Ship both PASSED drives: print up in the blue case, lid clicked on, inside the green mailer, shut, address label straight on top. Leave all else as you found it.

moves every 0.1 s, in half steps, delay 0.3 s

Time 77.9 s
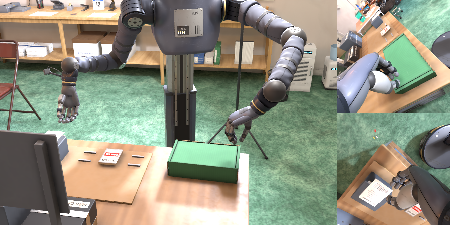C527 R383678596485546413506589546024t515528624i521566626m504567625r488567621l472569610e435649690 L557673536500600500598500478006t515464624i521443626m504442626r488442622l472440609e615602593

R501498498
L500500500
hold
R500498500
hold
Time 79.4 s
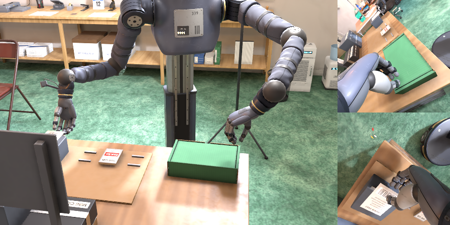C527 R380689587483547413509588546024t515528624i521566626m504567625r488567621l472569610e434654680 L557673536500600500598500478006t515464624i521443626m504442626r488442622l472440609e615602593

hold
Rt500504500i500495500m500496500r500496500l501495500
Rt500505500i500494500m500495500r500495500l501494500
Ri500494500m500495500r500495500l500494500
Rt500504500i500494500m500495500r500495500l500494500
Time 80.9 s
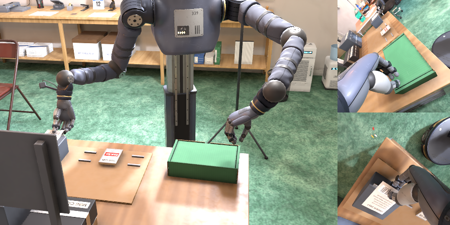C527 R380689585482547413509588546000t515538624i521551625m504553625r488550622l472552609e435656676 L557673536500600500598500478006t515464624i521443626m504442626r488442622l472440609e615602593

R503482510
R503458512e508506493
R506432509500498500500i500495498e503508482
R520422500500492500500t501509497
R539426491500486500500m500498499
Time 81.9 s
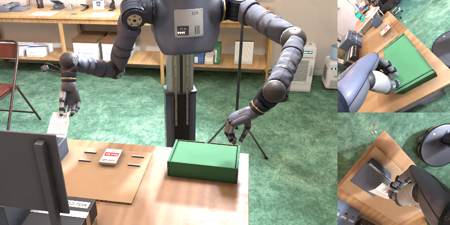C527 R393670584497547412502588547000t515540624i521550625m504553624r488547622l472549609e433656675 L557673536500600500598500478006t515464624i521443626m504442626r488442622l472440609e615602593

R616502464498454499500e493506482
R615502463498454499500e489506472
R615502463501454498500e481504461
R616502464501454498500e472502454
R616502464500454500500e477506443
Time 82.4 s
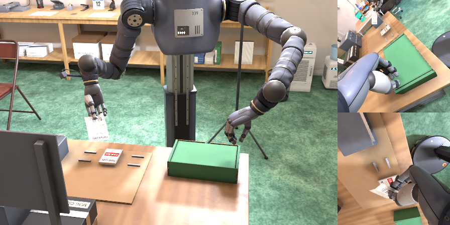C527 R427670574534547418482588543000t515540624i521550625m504553624r488547622l472549609e433657674 L557673536500600500598500478006t515464624i521443626m504442626r488442622l472440609e615602593

R615502463500454500500e489512430
R616500461498454499500e499512417
R616500461500454500500
R617502460501454498500
R619502461501456498500i499494498m500497499
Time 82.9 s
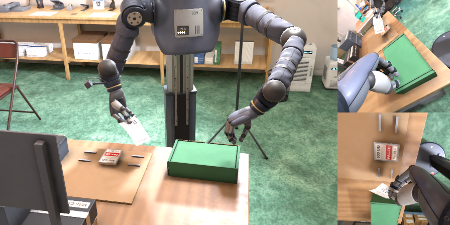C527 R461671565565547441465588531000t515540624i521550625m504553624r488547622l472549609e429659659 L557673536500600500598500478006t515464624i521443626m504442626r488442622l472440609e615602593

R619502461500458500500
R615506463500466500500
R611510468500476500500
R607512470498486499500
R600516472e552496454
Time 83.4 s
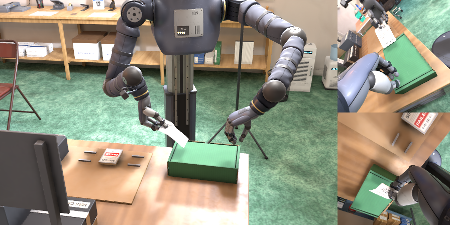C527 R494672555584547472455588515000t515539624i521550625m504552624r488547622l472549609e436661633 L557673536500600500598500478006t515464624i521443626m504442626r488442622l472440609e615602593

R575528479e527492467
R545540486e511496486
R511544496e496502505
R485542504
R475538507
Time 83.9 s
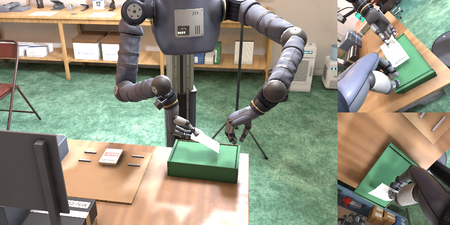C527 R520677548586547480454588510000t515539624i521550625m504552624r488547622l472549609e450661618 L557673536500600500598500478006t515464624i521443626m504442626r488442622l472440609e615602593

R478534506
R488520503
hold
Rt501508497m501497498
R500500500
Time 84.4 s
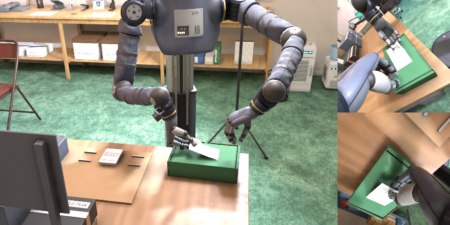C527 R517688549586547480455588510000t515539624i521550625m504552624r488547622l472549609e447662622 L557673536500600500598500478006t515464624i521443626m504442626r488442622l472440609e615602593

hold
hold
hold
R499500502
hold
R500500500
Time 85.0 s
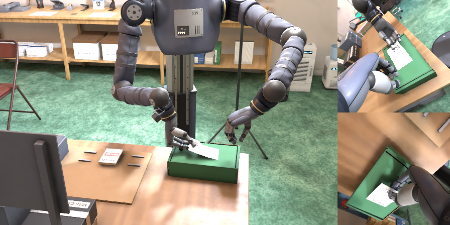C527 R517688549586547480455588510000t515539624i521550625m505552624r488547622l472549609e447662623 L557673536500600500598500478006t515464624i521443626m504442626r488442622l472440609e615602593

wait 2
R504500498500504500500 L480512510
R508500499500508500500 L459524519500500497500
R507500500500506500500 L443534527
L435538531
R498500499 L441544529
L455546521e476520495
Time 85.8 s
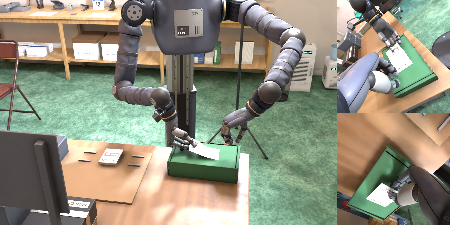C527 R518688549585547477455588512000t515539624i521550625m505552624r488547622l472549609e448662623 L552676538501600500598499478006t515464624i521443626m504442626r488442622l472440609e613603593

R501500498 L475548514
L492544504
R503500500 L499536502
R503500500 L502522501
L504516501498500499500i500498500
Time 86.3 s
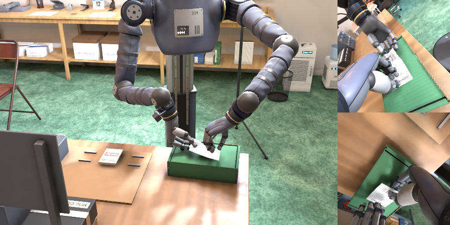C527 R518688548585547476455588512000t515539624i521550625m505552624r488547622l472549609e448662623 L539688545501600500598499478006t515464624i521443626m504442626r488442622l472440609e607609592

hold
Lt500499500
hold
Rt501506498i500495498m500498499
R503500500t500502500i500498500m500499500 Li500498501
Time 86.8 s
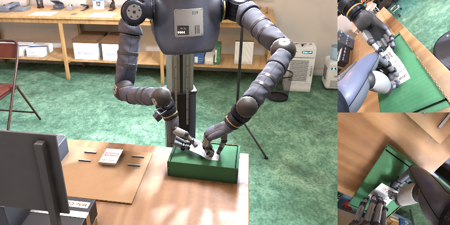C527 R518688548585547476455588512000t515539624i521550625m505551624r488547622l472549609e448662623 L538691545501600499598499478006t515464624i521444625m504443625r488442622l472440609e606612592

R504498498t500499500i500501500m500501500r500501500l500501500
R504496498t500498500i500503500m500502500r500503500l500503500
R504494498t500497500i500504500m500504500r500504500l500504500
R502494497t500496500i500505500m500505500r500505500l500505500 L503516500t499499500i500497501m501499501
R502494497t500493500i500514500m500509501r500516501l500514500
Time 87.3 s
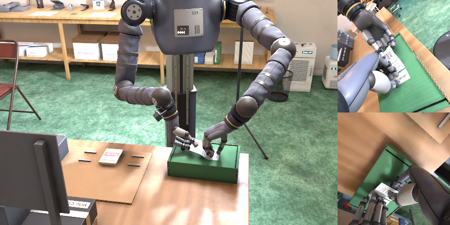C527 R519688549585547476455588512000t515538624i521550625m505552624r488547622l472549609e449662623 L538691545501600499598499478006t515464624i521444625m504443625r488442622l472440609e606612592

R502494497i500515500m500508501l500512500 Lm500498501
R502494497i499513499m499506501r500508499l500507500
Ri500504500m499503501r500502499l500504500 Lt499500500
Ri500497500
Rm499502501 Li501496501
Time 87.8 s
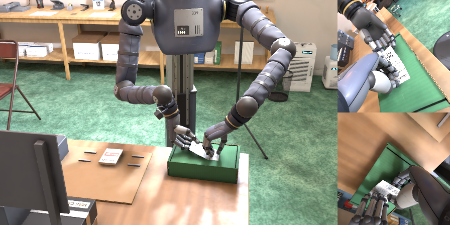C527 R520686548585547476455588512017t515531624i521564625m505562625r488562622l472563609e449662622 L539691545501600499598499478005t515464624i521443625m505443625r488442622l472440609e606612592

Rm500501500 Li501496500
Rm500501500
hold
R500502497
R499502494m500499500 Li500499501
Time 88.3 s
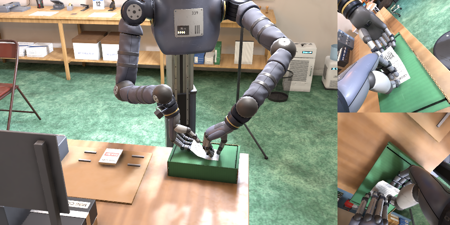C527 R520685548585547476455588512021t515529624i521565625m504566626r488564621l472567609e449662622 L539691545501600499598499478006t515463624i521443625m504443625r488442622l472440609e606612592

hold
Li499500501
hold
Lm500498501
R497502498 Li500499500
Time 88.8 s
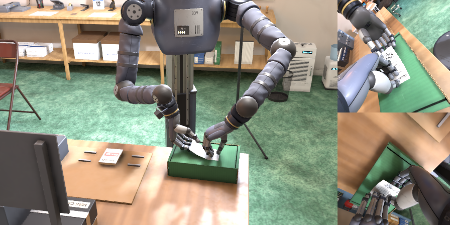C527 R520686548585547476455588512021t515529624i521565625m504565626r488564621l472567609e449662622 L538691545501600499598499478007t515464625i522441625m504443625r488442622l472440609e606612592

R491502498
R487502500
R483502503 Lm499498501
R479500502 Li500500501
R478500503 Lt500499499
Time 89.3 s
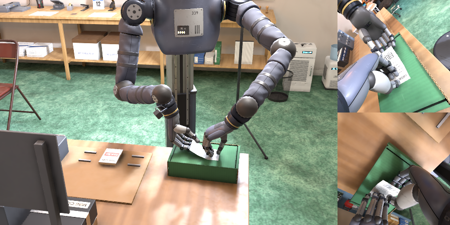C527 R519685548585547476455588512021t515529624i521565625m504565626r488564621l472567609e449662622 L538691545501600499598499478007t515464625i521442625m504442625r488442622l472440609e606612592

R478500503
R475500504 Li500499500m500498501
R471496506 L500516500
R471492506 L485516504t500501500
R466484505 L471514506t500501501
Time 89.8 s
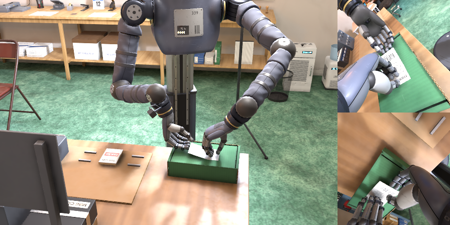C527 R513685550585547476455588512021t515529624i521565625m504565626r488564621l472567609e445662625 L538691545501600499598499478005t515463624i521444626m503443625r488442622l472440609e606612592

R462470507 L461514509t500499500m500498501
R454460508e464490501 L457514511t500491498i500502499m500501500
R443458510e456486505 L459514512t501485496i500503499m500502499e478504493
R434460511e454486511 L459514512502502501500t501487497e476504492
R430462513e454484516 L460512513m500498501
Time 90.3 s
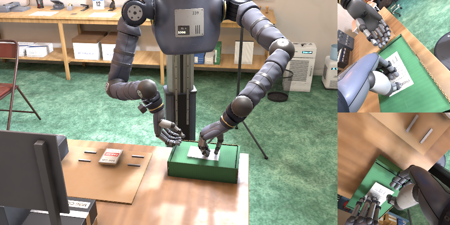C527 R505681553585547476455588512021t515529624i521565625m504565626r488564621l472567609e438661627 L534691546502600499598498478012t515471626i521444625m504443625r488442622l472440609e603612591

R438466514 L463510513t500497499
R450474510 L464510511i500498501
R468482503 L471510509t500504501i500495501m500498501
R487494500 Lt500505502
Li500494502m500497502
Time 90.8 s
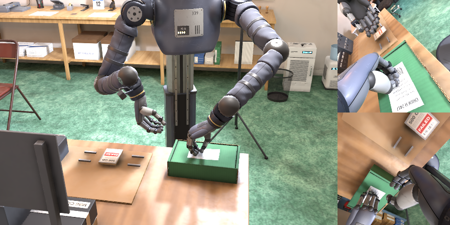C527 R487670556585547476455588512021t515529624i521565625m504565626r488564621l472567609e426657631 L523692548502600499597498478000t515460623i521447624m504445624r488442622l472440609e598612589

R501502498 Lm500497501
Li500497501m500497501
Rt500490501i500509501m500509500r500510500l501510500 L502502501t499512501i500487501m500489501r500491500l500492500
Rt500486501i500514501m500514500r500514500l500512500 L502488501t499524500i500482500m500477500r500485500l500485500
Rt500488500i500511500l501511500 L504466498t500527499i500475499m501478499r500481500l500485501
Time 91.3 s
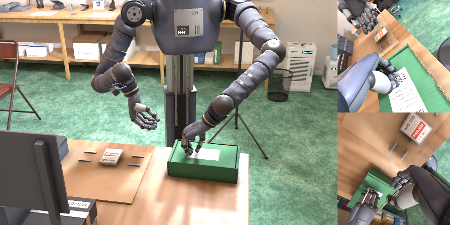C527 R483667557585547476455588512021t515529624i521565625m504565626r488564621l472567609e424656632 L519692549502600499597498478005t515463624i521444625m504444625r488442622l472440609e596612588

Rr500506500l500506500 L510442497t500513499i500486499m500487499l501488500e522462494
L533440489t500501500i500496500m500498500l500493500e533460499
Ri500501500 L564454480e544474510
R500500500 L586464471e550484517
L591470468502500501500i500501500e544484515
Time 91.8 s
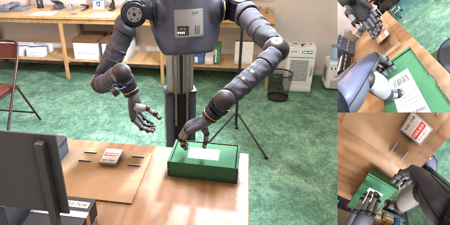C527 R483667557585547476455588512047t515516624i521578625m504578626r488578621l473580609e424656632 L520684549502600500597498478054t515489624i521419625m504420625r488423622l472423610e599608588

L591472468e540484517
L588470468e534486515
L577474473500500500500e526488512
L560480480e518488509
L538488486
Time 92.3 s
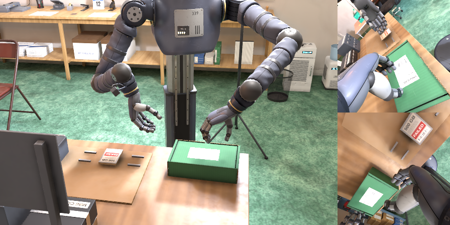C527 R483667557585547476455588512048t515515624i521578625m504579626r488579622l472581609e423656632 L542674541501600500597499478049t515485625i521421625m504421625r488421622l472419609e611602591

L515496493
L503498500
hold
hold
hold
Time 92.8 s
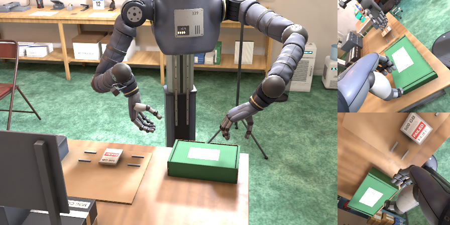C527 R483667557585547476455588512048t515515624i521578625m504579626r488579622l472581609e423656632 L556669536500600500597500477049t515485625i521421625m504421625r488421622l472419609e615600593

hold
R500500503
hold
hold
hold
hold
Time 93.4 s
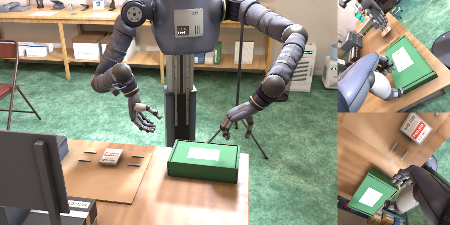C527 R483667557585547476455588512048t515515624i521578625m504579626r488579622l472581609e423656632 L556669536501600500597499478049t515485625i521421625m504421625r488421622l472419609e615599593

hold
hold
hold
hold
hold
